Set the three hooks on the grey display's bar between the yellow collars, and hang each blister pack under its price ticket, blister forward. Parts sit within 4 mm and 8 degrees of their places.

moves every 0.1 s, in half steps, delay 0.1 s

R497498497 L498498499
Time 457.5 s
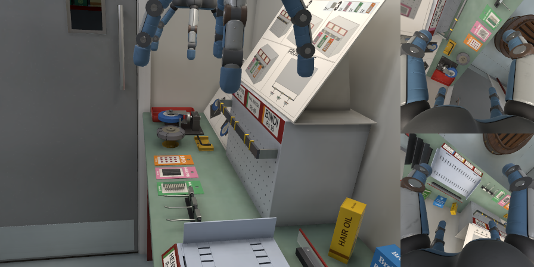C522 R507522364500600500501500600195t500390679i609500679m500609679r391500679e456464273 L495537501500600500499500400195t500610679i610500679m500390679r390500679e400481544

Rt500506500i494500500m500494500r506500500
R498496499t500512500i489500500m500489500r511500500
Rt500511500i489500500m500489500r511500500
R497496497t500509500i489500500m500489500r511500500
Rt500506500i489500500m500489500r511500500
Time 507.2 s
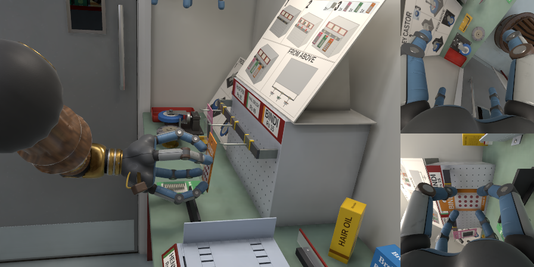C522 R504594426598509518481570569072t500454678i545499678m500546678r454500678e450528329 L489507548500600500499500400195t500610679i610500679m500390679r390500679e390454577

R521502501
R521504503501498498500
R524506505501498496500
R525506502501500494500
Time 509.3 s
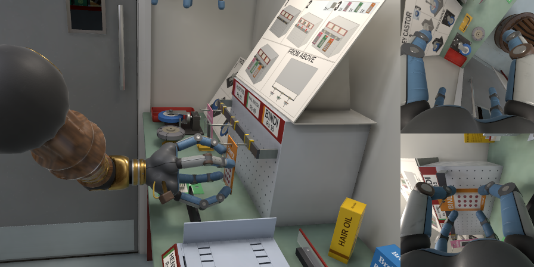C522 R516597428598502520485570569079t500450679i549499678m500549679r451500679e450530333 L489507548500600500499500400195t500610679i610500679m500390679r390500679e390454577

Ri502500500r499500500
Ri502501500m500501500r499500500
R493498497t500499500m500501500
R481496496
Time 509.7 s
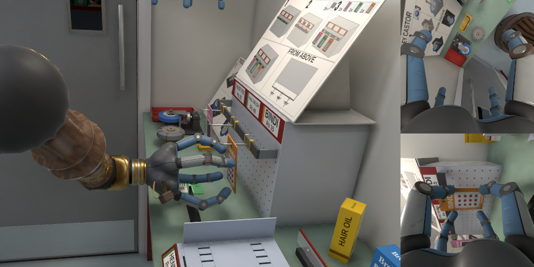C522 R516597428598502520485570569082t500449679i551499678m500551679r449500679e450530333 L489507548500600500499500400195t500610679i610500679m500390679r390500679e390454577

R461494493500500502500m500501500r499500500
R439494492499500506500m500501500e486516476
R440496499497500515500e483520469
R461500511496502526500e492506481
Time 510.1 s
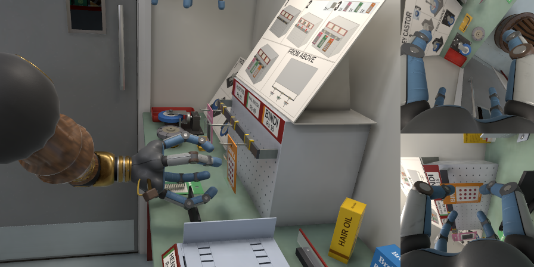C522 R507597427598507520481570569084t500448679i551500678m500552679r448500679e448531329 L489507548500600500499500400195t500610679i610500679m500390679r390500679e390454577

R482504519493502532500
R487508524492500535500
R487506524494500536500
R487506522494500536500
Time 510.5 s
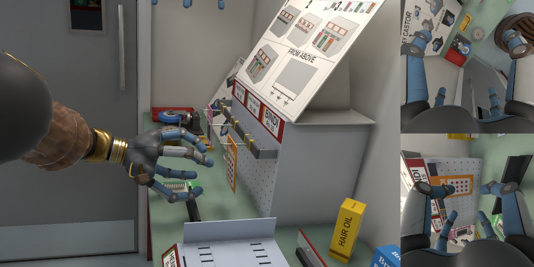C522 R502599431593531518465567565084t500448679i552500678m500552679r448500679e448530327 L489507548500600500499500400195t500610679i610500679m500390679r390500679e390454577

R486506520494500536500
R485506522494500536500e517472512
R487506522494500536500
R487506522493500539500
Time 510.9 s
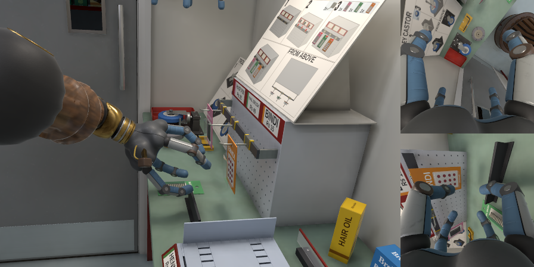C522 R499601436582556515448558562084t500448679i552500678m500552679r448500679e451525328 L489507548500600500499500400195t500610679i610500679m500390679r390500679e390454577

R488506521493500539500
R488506521494500536500
R487508522494500536500
R487508522494500536500
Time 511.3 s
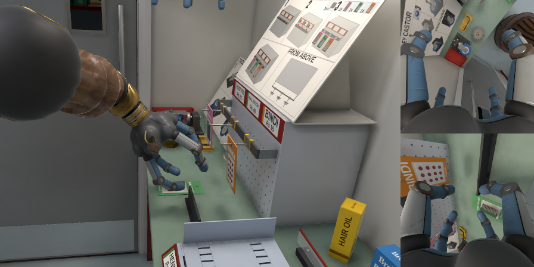C522 R496604441563577512434545560084t500448679i552500678m500552679r448500679e454521332 L489507548500600500499500400195t500610679i610500679m500390679r390500679e390454577

R487508522494500536500
R488508521492500537500
R488508521492500537500
R488508521494502536500
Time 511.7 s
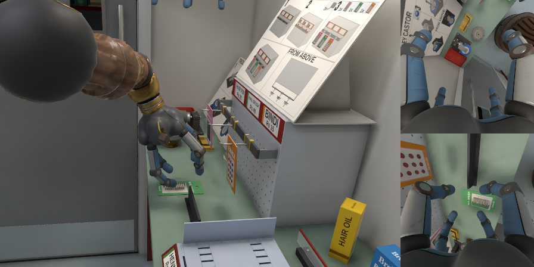C522 R493607446539592507424529558084t500448679i552500678m500552679r448500679e456518339 L489507548500600500499500400195t500610679i610500679m500390679r390500679e390454577

R488508521494502536500
R488508521494500536500e504498554
R488514519494500534500
R490522519495500530500
